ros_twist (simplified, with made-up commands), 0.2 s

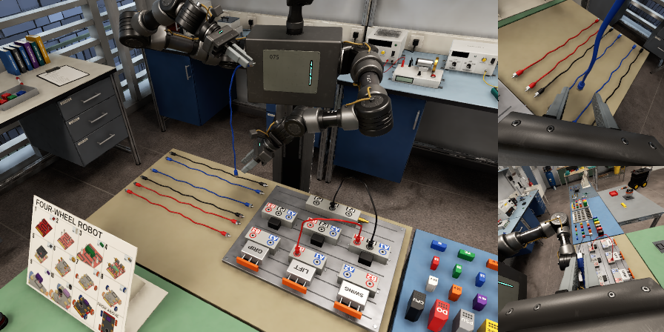R 449 -91 563, 24 83 -50, 96 -28 0, 12. L 420 -123 150, 17 -68 -71, -97 -24 0, 43. Base. Camera 1378 153 940, -75 -21 -62, -23 97 -4

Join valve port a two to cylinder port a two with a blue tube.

right_twist: {linear: {x: 0.000, y: 0.000, z: 0.000}, angular: {x: 0.00, y: 0.00, z: 0.00}}
right_gripper: {position: 0.000}
left_twist: {linear: {x: 0.017, y: -0.048, z: -0.049}, angular: {x: 0.00, y: 0.00, z: 0.00}}
left_gripper: {position: 0.040}
cmd_vel: {linear: {x: 0.000, y: 0.000}, angular: {z: 0.00}}
